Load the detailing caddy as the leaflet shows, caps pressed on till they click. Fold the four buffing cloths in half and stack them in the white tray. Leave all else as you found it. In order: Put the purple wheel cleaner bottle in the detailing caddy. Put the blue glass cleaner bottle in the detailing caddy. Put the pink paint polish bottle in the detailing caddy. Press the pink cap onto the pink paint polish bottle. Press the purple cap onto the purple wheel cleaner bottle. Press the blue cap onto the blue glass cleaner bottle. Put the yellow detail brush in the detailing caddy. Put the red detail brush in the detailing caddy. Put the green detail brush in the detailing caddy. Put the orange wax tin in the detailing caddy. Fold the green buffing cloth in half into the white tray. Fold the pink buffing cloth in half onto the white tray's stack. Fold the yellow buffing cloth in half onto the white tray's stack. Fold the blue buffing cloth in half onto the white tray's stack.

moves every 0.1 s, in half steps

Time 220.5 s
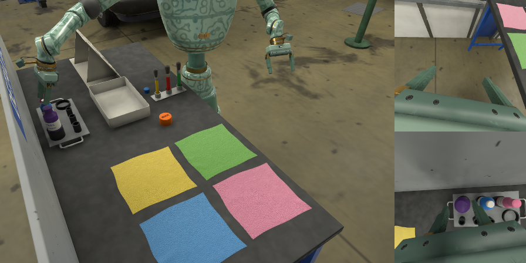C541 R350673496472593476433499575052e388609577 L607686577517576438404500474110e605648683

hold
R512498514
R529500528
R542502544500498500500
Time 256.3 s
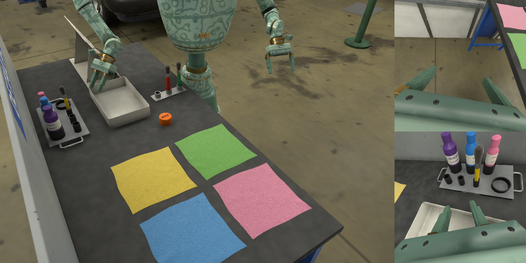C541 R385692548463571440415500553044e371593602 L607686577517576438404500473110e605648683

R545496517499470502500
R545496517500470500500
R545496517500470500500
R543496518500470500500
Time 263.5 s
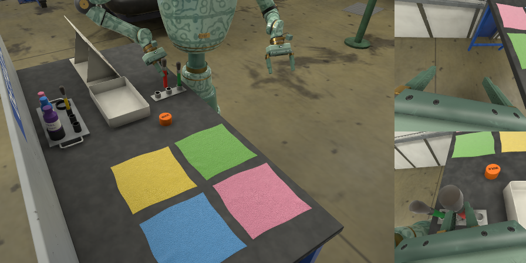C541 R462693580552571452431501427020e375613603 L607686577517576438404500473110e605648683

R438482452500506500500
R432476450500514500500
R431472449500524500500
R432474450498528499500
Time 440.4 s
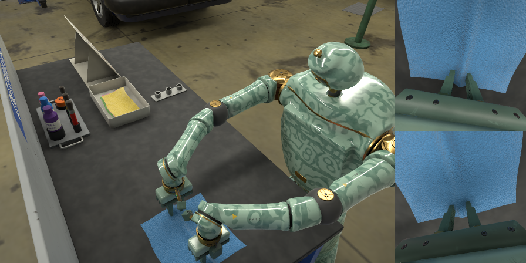C541 R484723402500600500416500446026e519665465 L510723358500600499584501554026e582663364

R498504499499500502494 L502508501503500500494
hold
R499506502
hold
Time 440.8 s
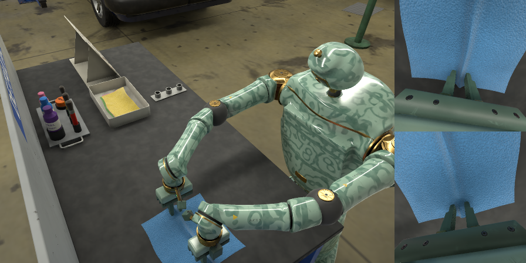C541 R484723402500600500416500446021e518665465 L510723358499600500584501554021e582663364

R497506500500500500495 L502506501501500498495
hold
R500506500
L502508501
R499504502500500500494 L503508502501500498494
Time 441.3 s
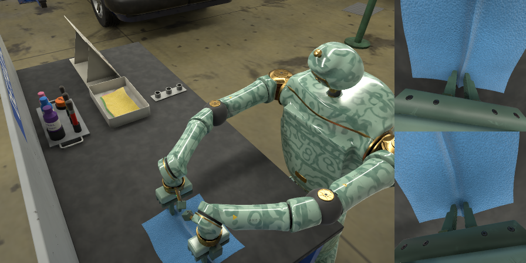C541 R484723402500600500416500446016e518665465 L510723358500600500584500554017e582663364

L503506502
hold
R499506502
R499506502500500500494 L502508501500500500494
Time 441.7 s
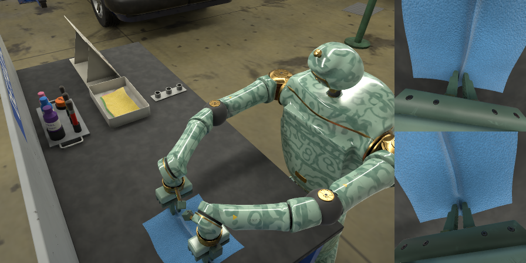C541 R484723402500600500416500446003e518665465 L510723358499600500584500554003e582663364

R499504502500500500494 L502506501500500500494
hold
R499506502
L503508500
hold
L502506501
hold
hold
R499504502
L503508500
R499506502
L503506500
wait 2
R499504502 L502508501
hold
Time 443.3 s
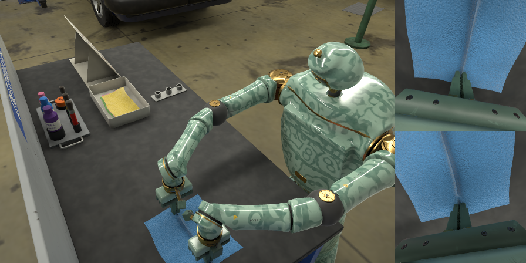C541 R484723402500600499416500446003e518665466 L510723358499600500584501554003e582663363

R499506502
L503506500
hold
hold
hold
R499504502
L502508501
hold
R499506502
L503506500
hold
hold
hold
L502508501
R499504502
hold
R499506502 L503506500
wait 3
R499504502
L502508501
R499506502
hold
L503506500
hold
hold
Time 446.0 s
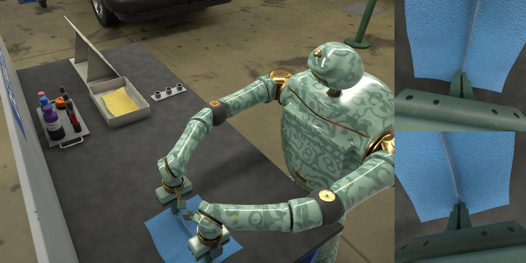C541 R484723402500600499416500446003e518665466 L510723358499600500584501554003e583663363

R499504502
L502508501
hold
R499506502
L503506500
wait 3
R499504502
hold
hold
R499488502502500501500 L502492501
R499470502 L503474500500498497500
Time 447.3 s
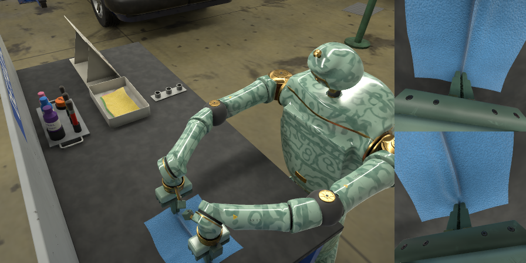C541 R484722401500600500416500446003e518665465 L510721358500600500584500554003e583663363

R500448503 L503450500
R502436504 L502434501
R502432501 L503430500
R500432500500500503500 L503432500
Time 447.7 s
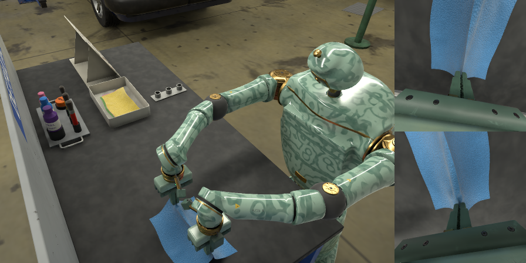C541 R484708402500600500416500446003e518658466 L510708358500600500584500555003e582656364

R500432503499500504500 L501432498499500502500
R501432506498502506500 L500432503497500505500
R501432506495502507500 L500432503495502507500
R501432506495500507500 L500432503495502507500
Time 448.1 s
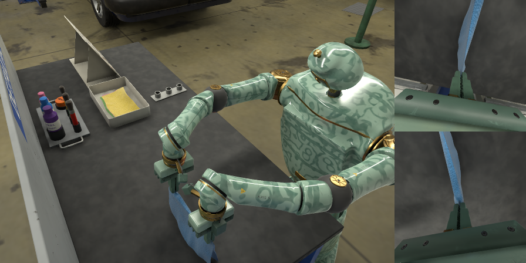C541 R484693402495600497416494447003e517650468 L510693359496600498584504554003e584649363

R497432505496500509500 L498432503494500508500
R495432507495500511500 L495434504493500510500e508458503
R494438505493502510500e500460517 L494440501493500510500
R494450505494502508500e501470513 L496448502494500508500
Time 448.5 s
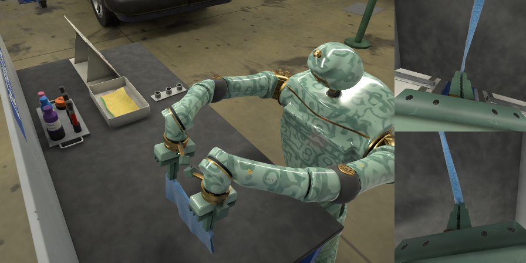C541 R482679403488599493416486448003e517643471 L508679359489599493583513554003e585640364

R496462502497500508500e503482507 L496460502495500507500
R498476503e504488505 L497476500495500504500
R499486502499500502500 L498486499
hold
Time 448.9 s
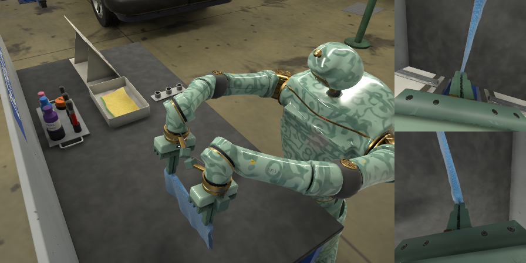C541 R482675403485599491417483448003e518639472 L508674360487599491583516553003e586637365

hold
R499500502
hold
hold
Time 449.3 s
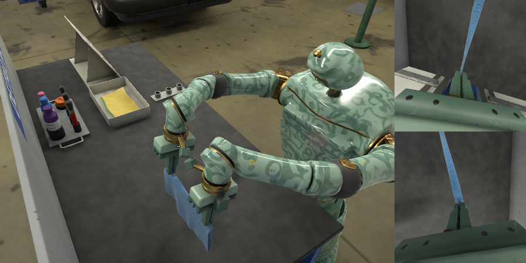C541 R482675403486599491417483448003e518639472 L508674360487599491583516553003e586637365

hold
R502500501
hold
hold
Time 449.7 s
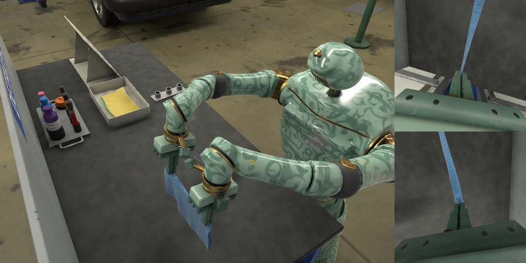C541 R482675403485599491417483448003e518639472 L508674359487599491583516553003e586637365

hold
hold
hold
hold
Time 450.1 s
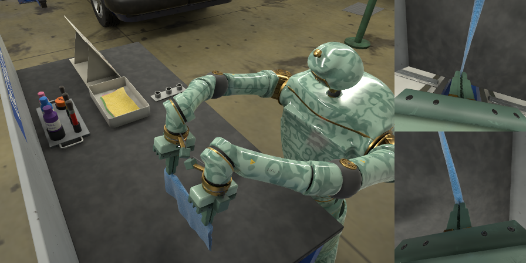C541 R482675403486599491417483448003e518639472 L508674359487599491583516553003e586637365

hold
hold
hold
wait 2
B500497500
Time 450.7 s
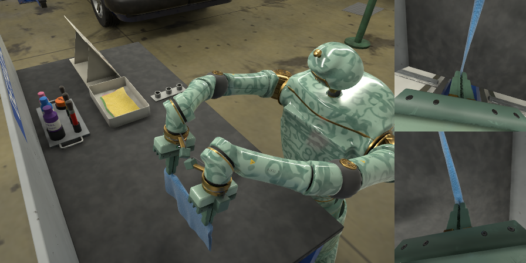C541 R482675403486599491417483448003e518639472 L508674359487599491583516553003e586637365

B500493500
B500487500
B500481500
B500475500
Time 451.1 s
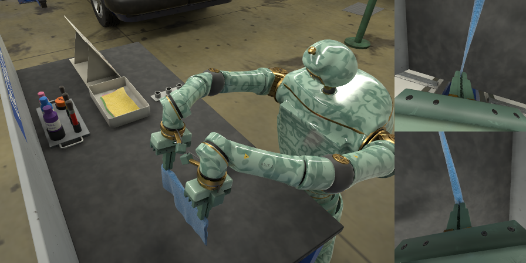C541 R478675409485599491417483448003e515639477 L504674365487599491583516553003e583637370

B499470500
B499465500
B500460500
B500455500
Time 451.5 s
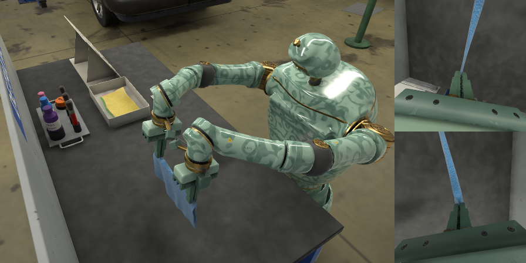C541 R470675422485599491417483448003e507639490 L496674379487599491583516553003e575637383

B499450500
B499447500
B499443500
B500439500
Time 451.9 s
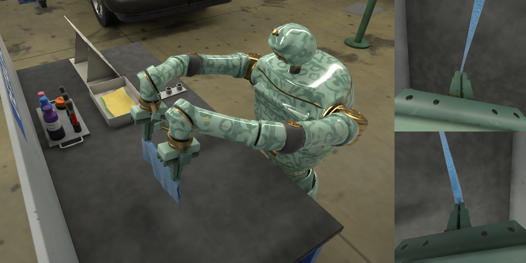C541 R458675443485599491417483448003e495639509 L484674399487599491583516553003e563637402

B500436500
B499434499
B499433499
B499431500
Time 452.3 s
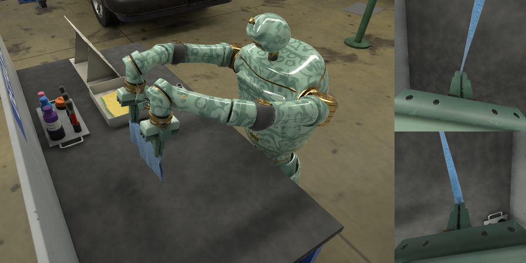C541 R444675465485599491416483448003e480639534 L470674421487599491583516553003e548637427

B499430500
B499429500
B500430500
B499431500
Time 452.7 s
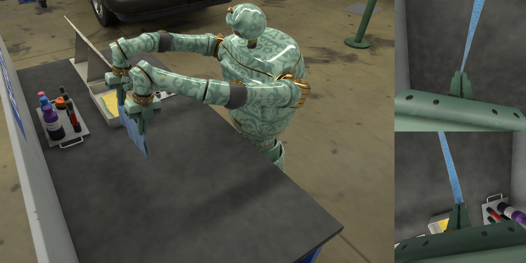C541 R426675494485599491416483448003e464639560 L452674451487599491583516553003e532637453

B499430500
B499432500
B500433499
B499437500
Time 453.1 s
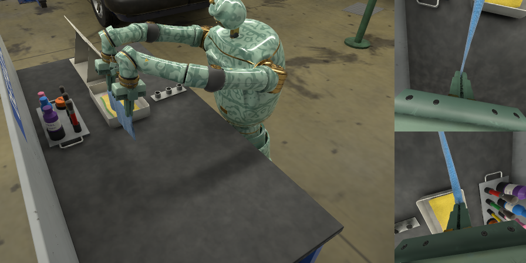C541 R412675517486599491416483448003e448639586 L438674473487599491583516553003e516637479

B499439500
B499442500
B500446500
B500449500
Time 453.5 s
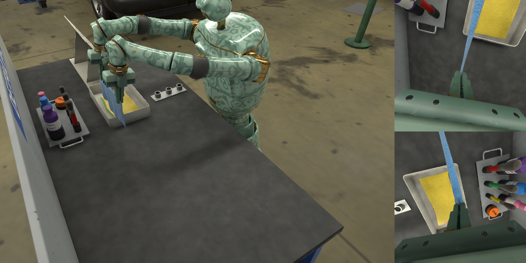C541 R398675541486599491416483448003e435639607 L423674497487599491583516553003e503637500

B500454500
B499458500
B499464500
B500469500
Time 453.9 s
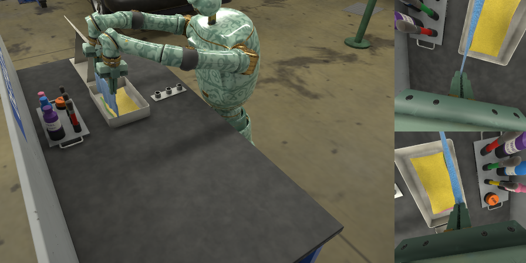C541 R388675556486599491416483448003e425639623 L414674512487599491583516553003e493637516

B500475500
B500479500
B500485499
B500491500
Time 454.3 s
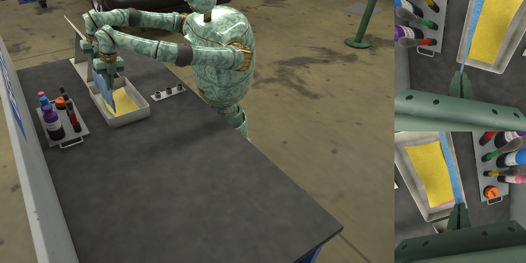C541 R384675563486599491416483448003e420639631 L410674519487599491583516553003e488637524

hold
hold
hold
hold
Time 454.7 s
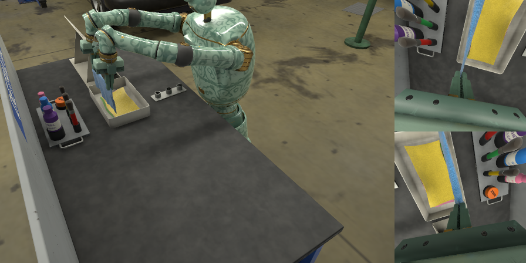C541 R384675563486599491416483448003e420639632 L410674519487599491583516553003e488637525

hold
R502498501
hold
hold
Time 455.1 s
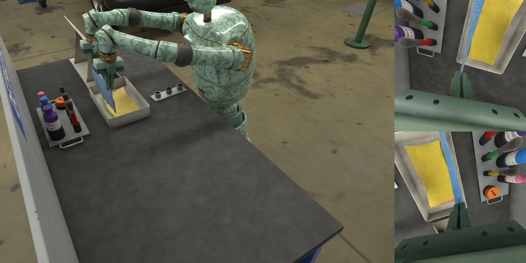C541 R384675563486599491416483448003e420639632 L410674519487599491583516553003e488637525

hold
hold
hold
hold
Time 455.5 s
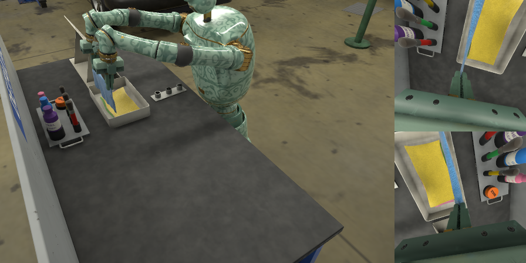C541 R384675563486599491416483448003e420639632 L410674519487599491583516553003e488637525

L502498501
hold
hold
hold
hold
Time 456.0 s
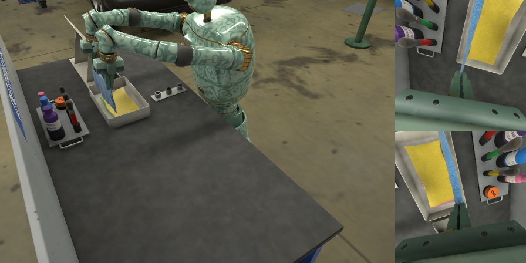C541 R384675563485599491416483448003e420639632 L410674519487599491583516553003e488637525

R497504505 L497504505
R493512510 L493510510
R490518515499500502500 L490518515499500502500
R489522516 L487522518
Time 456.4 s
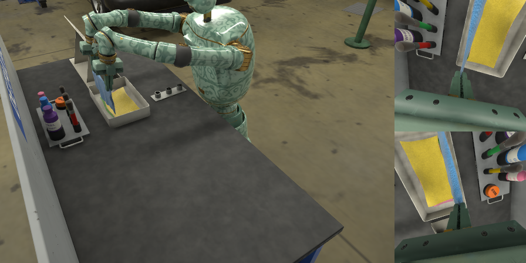C541 R382678565485598491417482448003e418641634 L408677521486599491583517553003e486638526

R490526515499500502500 L487524518498500503500
R491530513499500502500 L490528515499502504500
R494530508498500503500 L495532511499502504500
R501532506498500503500 L500532507498500503500
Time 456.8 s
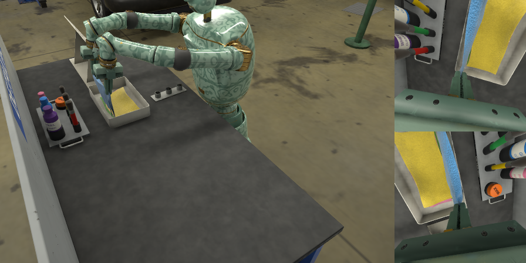C541 R380685567483598490417480448003e415645639 L406684524484598490583519552003e486642525

R507530507498500503500 L505530506498500503500
R511528508498500503500 L510530510498500503500
R515528510498500503500 L516528511498500503500
R518526513498500503500 L518526513499500504500
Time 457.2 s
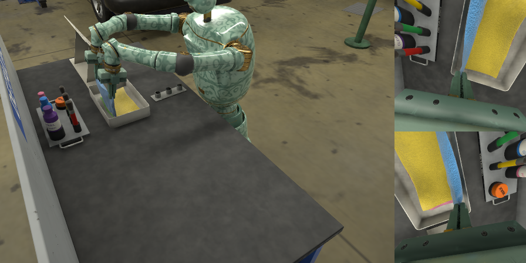C541 R383692569481597488417477448003e413649644 L408691526481597488583523552003e489644520

R520522514498500503500 L521522512498500506500
R522520513497500505500 L525520513
R524518514 L525520513498500503500
R524518514498500503500 L524520514498500503500e515498482
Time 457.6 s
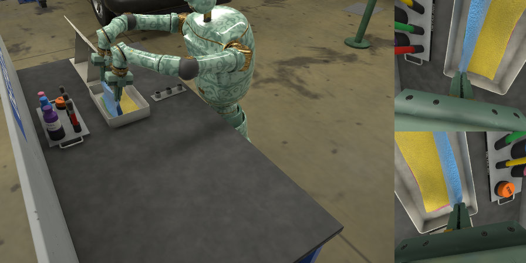C541 R387696572478597486418474449003e411651650 L413696529478596486582526551003e493646514

R520518514498500503500 L521518512498500503500
R516516511498500503500 L518514510498500503500
R511510508 L513510509498500503500
R509506504499500502500 L510508507
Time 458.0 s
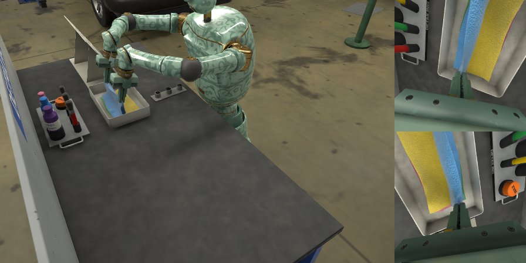C541 R390699574476596485419471449003e410653654 L415699531475596485581529551003e496646511

R505504503
hold
R502498501
hold
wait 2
